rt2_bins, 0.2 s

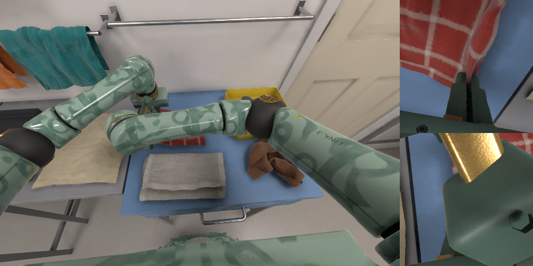R 480 126 847, 55 1 -84, 1 -100 -1, 4. L 588 122 844, 25 0 -97, -1 100 0, 3. Base. Head -5 55. Camera 172 -6 1281, 57 -5 -82, -9 -100 0

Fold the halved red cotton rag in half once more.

0 128 127 132 128 128 128 255 128 128 132 128 128 128 255 128 128 128 128 128
